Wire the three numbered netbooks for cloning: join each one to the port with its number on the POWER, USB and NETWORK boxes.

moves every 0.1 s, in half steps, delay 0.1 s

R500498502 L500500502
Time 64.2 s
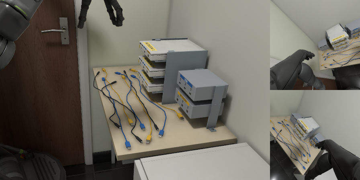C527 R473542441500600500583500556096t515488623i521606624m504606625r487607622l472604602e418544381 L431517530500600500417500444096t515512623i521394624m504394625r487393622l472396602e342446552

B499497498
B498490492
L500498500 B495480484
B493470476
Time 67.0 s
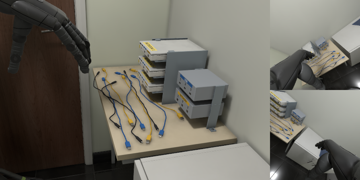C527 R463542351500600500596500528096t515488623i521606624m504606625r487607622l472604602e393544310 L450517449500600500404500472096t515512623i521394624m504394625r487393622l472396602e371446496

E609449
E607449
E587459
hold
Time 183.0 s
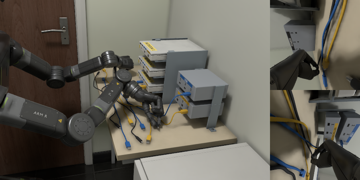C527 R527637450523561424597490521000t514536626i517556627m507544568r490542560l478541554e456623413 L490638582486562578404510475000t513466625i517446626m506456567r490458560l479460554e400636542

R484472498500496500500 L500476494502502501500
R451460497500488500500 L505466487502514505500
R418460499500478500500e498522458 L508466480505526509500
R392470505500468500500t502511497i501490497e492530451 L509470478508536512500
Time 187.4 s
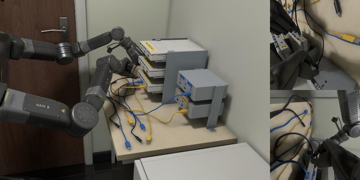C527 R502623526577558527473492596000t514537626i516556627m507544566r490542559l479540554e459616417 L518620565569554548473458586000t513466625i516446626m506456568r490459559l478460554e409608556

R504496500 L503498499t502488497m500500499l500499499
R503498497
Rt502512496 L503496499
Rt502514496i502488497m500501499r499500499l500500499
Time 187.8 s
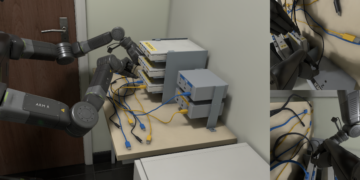C527 R503622526577558527472492596000t515537626i516556627m507544566r490542559l479540554e459616417 L519620565569554548473458586000t513466625i516446626m506456567r490459559l478459553e410608556

Rt501515495i502487496m500501498r499501498l500501498 Lt502487496
Rt502516495i503486495 Lt502485496i501506498m500499499r499499499
Rt502517494i503484494m500500498r500501498 Lt502484495i501507497m500499498r499499498l501500499
Rt502518494i503483494l500501499 Li502508497l500499498
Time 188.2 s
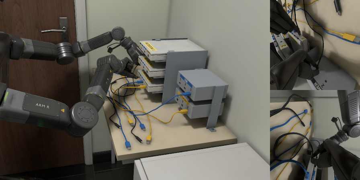C527 R503623526577558527473492596000t514537626i517556627m507545564r490543557l478541552e459616417 L519620565569554548473458586000t513466625i516446626m506456566r490458559l478459553e410608556

R501498498t502514496i501487496m500500498r500501498 Lt502483495i502509497m500500498r500499498
Rt501510497i500490497m500501500r500500499 Lt502482494i502510496m500500498r500499498
R503498499t502513496i501486495m500500501l501499500 Lt502480493i501512495
R505498498t502515495i502484495m500500501 L503498497
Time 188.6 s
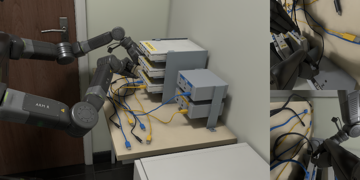C527 R503623526577558527473492596000t514537626i516556627m507545564r490543556l478542551e459616417 L519620565569554548473458586000t512466625i517447626m506455563r490457556l478458551e410608556

R508498497t502517494i503483494 Lt503479493
R509498495t502519493i503482493m500500499
R509500495t502520493i503480493l500501500 L503498499
R508500497
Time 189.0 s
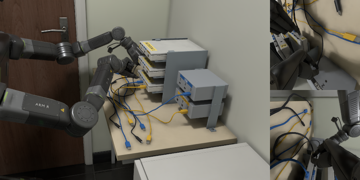C527 R503622526577558527472491596000t514538625i516556627m507545563r490543556l479541551e459616417 L519620565569554548473458586000t512466625i516447626m506455563r490457556l478458551e410608555

hold
hold
hold
hold
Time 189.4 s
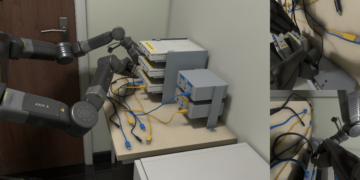C527 R503622526577558527472491596000t514537626i516554626m507545563r490543556l478542551e459615417 L519620565569554548473458586000t512466625i516447626m506455563r490457556l478458551e410608555

L504498500
hold
hold
hold
L505498498
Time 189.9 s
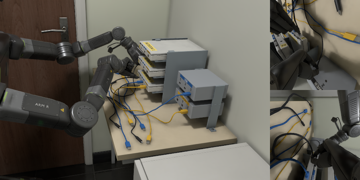C527 R503622526577558527472491596000t514537626i516554626m507545563r490543556l478542551e459615417 L519620565569554548473458586000t512466625i516447626m506455563r490457556l478458551e411607555

hold
hold
L503500499
hold
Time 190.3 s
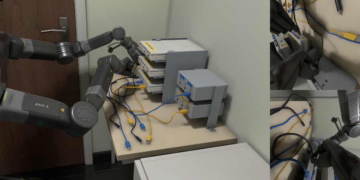C527 R503622526577558527472491596000t514537626i516554626m507545563r490543556l478542551e459615417 L519620565569554548473458586000t513466625i516447626m506455563r490457556l478458551e411607555

hold
hold
R508502497 L504498500
R509502495
hold
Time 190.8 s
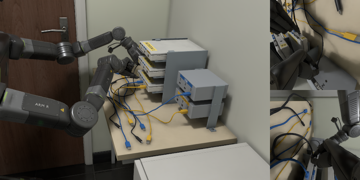C527 R503622526577558528472491596000t514537626i516554626m507545563r490543556l478542551e459615417 L520620565569554548473458586000t513466625i516447626m506455563r490457556l478458551e411607555

Rt502516495i502487496 L506500500t502484495i502508497
Rt501505499i501496499 Lt500494499i500503500
R508502497t500499500i500501500 L504500500t500501500i500499500
R505506498t500499500 L500500500
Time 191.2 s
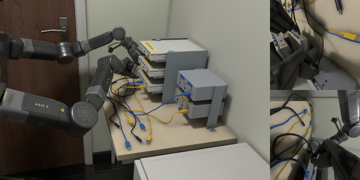C527 R504622526577558528472491596000t514536626i517554626m507545563r490543556l478542551e459615417 L520620565569554548473458587001t513467625i517447626m506455563r490457556l478458551e411607555

R498508499t500498499i499503500 L497502503t500501499i500497500
R489506500t500497500i499506501 L490502503t500501499i499496500
R487502499t500495500i498512501m500500502r500499501l500499501 L489500500t501503499i498487501m500500502r500501501l500501501
R491500501t501495499i498515501m500499506r500499504l500500503 L492500499t502504499i498484500m500501506r500502504
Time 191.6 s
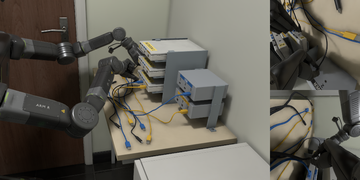C527 R504624526577558527473492596000t514534625i517552626m507545563r490543556l478542551e459617416 L520621565570554548473458587004t512470625i516447626m506455563r490457556l478458551e410608556

Rt501497499i498512500m500498507l500499504 Lt502503499i498484499m500502507r500501503l500501503
Rt501499499i500506499m500499507r500499507l501497504 Lt501499500i499494499m500501507r500501507l501502506
Rt500501500i500499499m500500505r500499505l501498504 Lt501496500i500502499m500500505
Rt500501500i500498499m500500502r500499505l500499502 Li501506499m500500502l501500503
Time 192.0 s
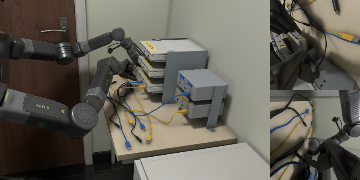C527 R503625526577558527473492596008t515531624i515565626m507543571r490541562l478540556e459617417 L519621566570554548473458587013t514472624i514432626m506457571r490459562l478460556e410608556

Rm499500502r500500502l500500502 Li501505499m500500502r500500502l501500502
Rr500500502l500500502 Lm500500502r500500502
hold
Rl501500501 L498496499l500500501
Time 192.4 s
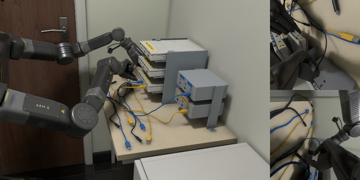C527 R503625526577558527473492596006t515531625i515562625m506543574r490540566l478539559e459617417 L519621566569554548473458587007t515469624i516438625m507457574r490459566l479461559e410608556

L497496501
L497494503
L495494502
hold
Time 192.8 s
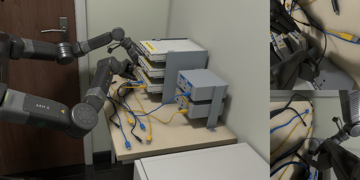C527 R503625526577558527473492596006t515531625i515562625m506543574r490540566l479539559e459617417 L519621566570554548473458587007t515469624i516438625m507457574r490459566l478461559e409608556

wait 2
Lt500496500i500505500
hold
Lt500496500i500505500
Lt500496500i500500499
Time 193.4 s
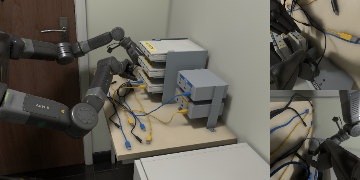C527 R503625526577558527473492596006t515531625i515562625m506543574r490540566l479539559e459617417 L518621567569554548473458587002t515466624i516441626m506457574r490459566l478461559e409608556

Lt500498500i500499500
Lt501493498i502509498m500500499r500500499l500500499
Lt501487495i503518494m500500497r500500497l501500497
Lt502481492i504523490
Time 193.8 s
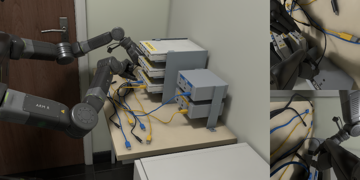C527 R503625526577558527473492596006t515531625i515562625m506543574r490540566l479539559e459617417 L518621567570554548473458587000t515464624i516442626m507457574r490459566l478461559e409608556

Lm500500497r500500497
L499496497t503480492i504521491m500500497r500500497l501499498
L500494496i503520492m500500497l501500498
L500494494t503479492m500500497r500500497l500500498
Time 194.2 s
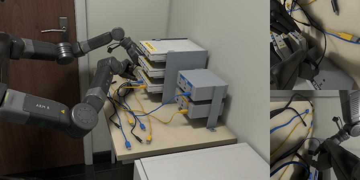C527 R503625526577558527473492596006t515531625i515562625m506543574r490540566l479539559e459617417 L518621566569554548473458587000t515464624i516444625m507457570r490459562l479460556e409608556

L505494493m500500497r500500497l500500498
L509496495i499521490m500500497l500500498
L512496496t502481493m500500497r500499497l500499498
L516498498
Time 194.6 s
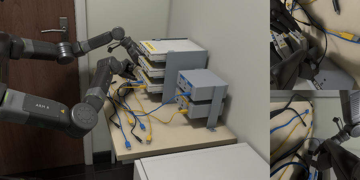C527 R503624526577558527472492596006t515531625i515562625m506543574r490540566l479539559e459617417 L519620566569554548473458586000t516463624i519444626m507457566r490459559l479460553e411607555

L515496500t503481493i503521491m500499497l500499499
L514494502
Li504519492r500499499l500499499
hold
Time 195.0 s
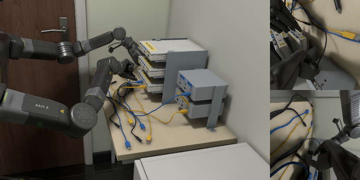C527 R503625526577558527473492596006t515531625i515562625m506543574r490540566l479539559e459617417 L521620566569554548473458587000t518464624i516444625m507456563r490459557l478459552e412606554

hold
hold
R497488497t500496500i500504500 L504498500t500489496i502510496
R492474493 L501500498t499500500i499500500
R488452478 L498500499t500501500i499499500
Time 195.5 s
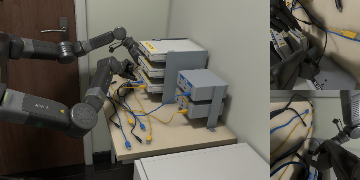C527 R503623526577558527473492596009t515530625i515564625m506543574r490540566l479539559e459616417 L521620566569554548473458587000t518464624i517444625m507456563r490458556l478458551e412607555

R486440460 L498500499t500501500i499498500
R487442436500504500500 Lt501501500i500498500
R488454417499508502500 L493496495t500499500i500501500
R492470404499512502500 L484490491t500505500i499494500m500500501r500500501l500501501
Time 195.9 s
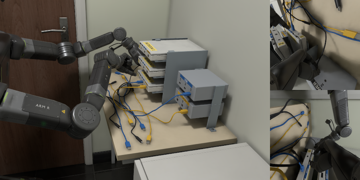C527 R500613517578558526474491596012t515527625i515566625m506543574r490540566l479539559e462614408 L521621566570554548473458587003t518467624i516442625m507456563r490458556l478458551e411607555

R496482399499514502500 L472484489498498499500t498506500m500500504r500501502l500501504
R500492399499516502500 L453478478494494500500i499494500m500501504r500502506l500501503
R504500400499518502500 L437476470485488500500t498502500m500501507r500500504l501501505
R509502400499520502500 L434482466474478500500t499499500m500500504r500501503l501501504
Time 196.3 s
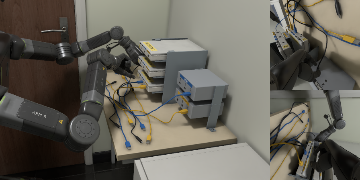C527 R500610497579559519483491598012t515527625i515566625m506543574r490540566l479539559e463617394 L514618563568555548470460587011t516472625i515436625m507456567r490459560l478460554e405610559

R510506401499520502500 L444488468464470498500t499499500m500499504r500500502l501501504
R515506400498520504500 L454492470460466497500m500500502
R514508402498520504500 L462494471460466497500m499500502r500500502l500500502
R517508401497520501500 L466496473460466499500m499500502r500500502l500500501
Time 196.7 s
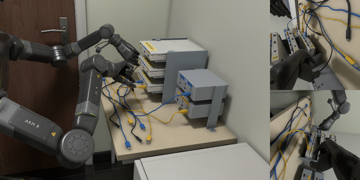C527 R503611477580560508497492600012t515527625i515566625m506543574r490540566l479539559e461619380 L503616557560565547452482586011t515471625i515435626m507456572r490459563l479461559e398616561

R517510401497518501500 L469500470458466498500m500500502r500500502
R519510402499518502500 L473502470460466499500m500500502r500500502
R519512402499516502500 L477504467460464499500
R520512404499514502500 L481504468460464499500
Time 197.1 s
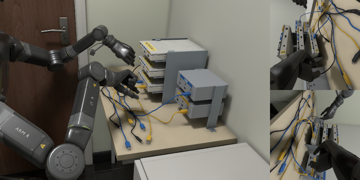C527 R506614457579561497510492599012t515527625i515566625m506543574r490540566l479539559e456620365 L497617551550577539433506574011t515471625i515435626m506457574r490460566l479461559e394622559

R520512409499512502500 L483506467458464496500
R517508423500508500500 L487508469460466497500
R513508436 L489508468460466499500
R508504460500502500500 L489508468460466499500
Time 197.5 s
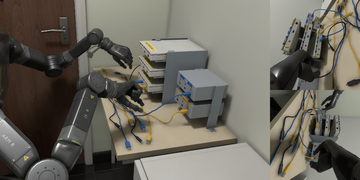C527 R510616440579561492516493598012t515527625i515566625m506543574r490540566l479539559e450618351 L493620545543586528418525551011t515471625i515435626m506457574r490460566l479461559e392630555

R505502476 L488510465458466498500
R502500490 L490510466460466497500
L491508464460464497500
L493508460460464499500
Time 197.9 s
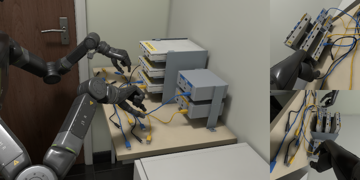C527 R511617435578562491517493598012t515527625i515566625m506543574r490540566l479539559e448618348 L492622537540591512410537521011t515471625i515435626m506457574r490460566l479461559e392637547

L494510456460466499500
L501514455460468497500
L509522458464468498500
L521528463472476499500
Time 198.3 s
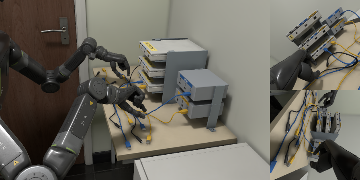C527 R511617435578562491517493598012t515527625i515566625m506543574r490540566l479539559e448618348 L491625528541591496409540489011t515471625i515435626m506457574r490460566l479461559e394645535

L528530473481484499500
L527526483
L516516492
L508504497
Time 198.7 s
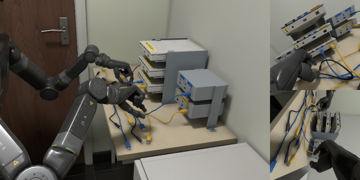C527 R511617435578562491517493598012t515527625i515566625m506543574r490540566l479539559e448618348 L497631523542590489411538475011t515471625i515435626m506457574r490460566l479461559e395647529

hold
L500498500
hold
hold
L497498501
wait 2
L497498501
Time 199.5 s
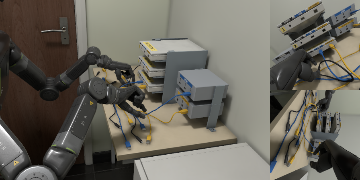C527 R511617435578562491517493598012t515527625i515566625m506543574r490540566l479539559e448618348 L498631523542590489411539475011t515471625i515435626m506457574r490460566l479461559e395647529

R497498501 L497500503
R497498503
hold
hold
hold
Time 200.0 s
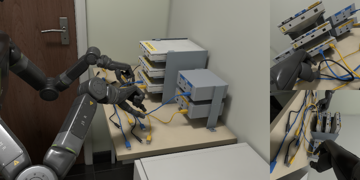C527 R511617435578562491517493598012t515527625i515566625m506543574r490540566l479539559e448618349 L497631523542590489411539475011t515471625i515435626m506457574r490460566l479461559e395647529

L500500500
L504506500
L509514499
L511520500500498500500
L511518500
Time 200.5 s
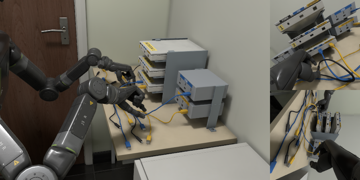C527 R511617435578562491517493598012t515527625i515566625m506543574r490540566l479539559e448618349 L499634523542590490411538475011t515471625i515435626m506457574r490460566l479461559e395648528

L509514499
L505510498
L503504499
L500500500
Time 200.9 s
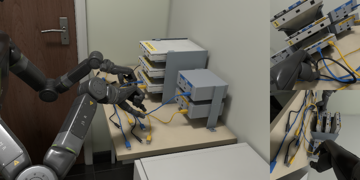C527 R511617435578562491517493598012t515527625i515566625m506543574r490540566l479539559e448618349 L501637523542590490411538475011t515471625i515435626m506457574r490460566l479461559e395648527

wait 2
L500498500
L501500498t500497500i501504500
Lt500494500i501506500
Li501506500
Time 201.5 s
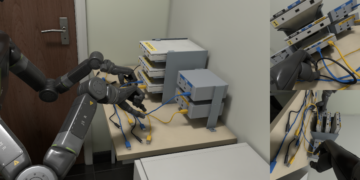C527 R511617435578562491517493598012t515527625i515566625m506543574r490540566l479539559e448618349 L501637522542590490411539475009t515470625i515437626m506456574r490460566l479461559e395648527

Lt499495500i500506500
Lt499495500i500506500
Lt500495500i501506500
Lt501497499i501504499
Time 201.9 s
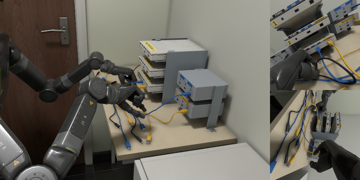C527 R511617435578562491517493598012t515527625i515566625m506543574r490540566l479539559e448618349 L501637522542590490411539475000t515465625i516443626m506456574r490460566l479461559e395648527

Lt501493497i501508496m500500498r500500498l500500499
Lt502488495i502512494m500500497r500500497l501500497
Li502511495m500500497
Lt501488496i502511496m500500497r500500497
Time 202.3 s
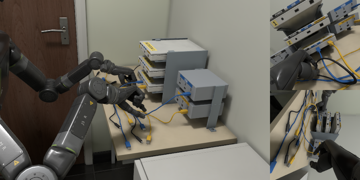C527 R511617435578562491517493598012t515527625i515566625m506543574r490540566l479539559e448618349 L501637522542590490411539475000t515464624i516444625m506456572r490460564l479461558e395648527

Lm500500497r500500497l500500498
L497496501m500500497l500500498
L495492502m500500497r500500497l500500498
L493486501m500500497l500499498
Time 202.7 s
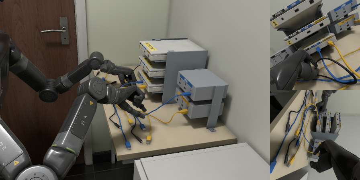C527 R511617435578562491517493598012t515527625i515566625m506543574r490540566l479539559e448618349 L501637522542590490411538475000t515464624i516444625m506456569r491460561l479461555e395648527

L490482503m500500497r500500497l500499498
L488480502
L488482502m500500497r499499498l500499498
L491484501
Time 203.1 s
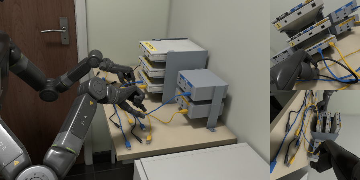C527 R511617435578562491517493598012t515527625i515566625m506543574r490540566l479539559e448618349 L500634523542590490411539475000t515464624i516444625m506456565r491460558l479460553e395648528

hold
L496492500m500499499r500499499l500499499
hold
hold
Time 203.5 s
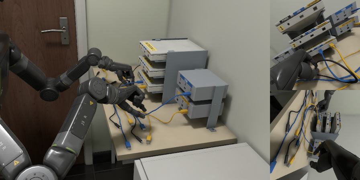C527 R511617435578562491517493598012t515527625i515566625m506543574r490540566l479539559e448618349 L499632523542590490411539475000t515464624i516444625m506455563r490458557l478458551e396647528

Lr500498499
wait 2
L497488501
L496478500503504499500t502488496i502513496
L492474499515514495500
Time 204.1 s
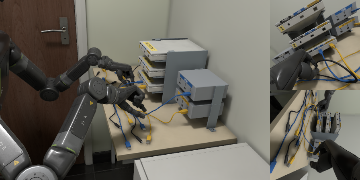C527 R511617435578562491517493598012t515527625i515566625m506543574r490540566l479539559e448618349 L499631523542590490411539475000t515464624i516444625m506455563r490457556l478458551e396647529

L489478495526526494500
L487480495532534491500
L484484496534536490500
L482490497537538489500
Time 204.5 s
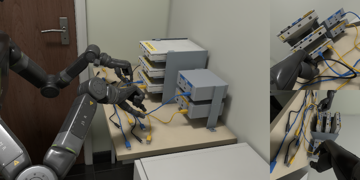C527 R511617436578562491517493598012t515527625i515566625m506543574r490540566l479539559e448618349 L497627522545589498411545498000t516464624i517445626m506455563r490457556l478458551e393644537

L482492497537538489500
L483494495536538491500
L483494495536538491500
L483494495536538491500
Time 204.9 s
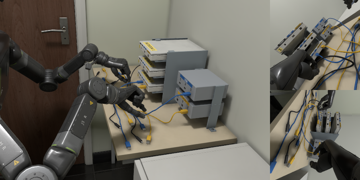C527 R511617436578562491517493598012t515527625i515566625m506543574r490540566l479539559e448618349 L494626522552585508418547534000t516464624i517445626m506455563r490457556l478458551e388640547

L484494498536538491500
L485494500537538489500
L487494505537538489500e484470539
L494492508536538491500e493468534
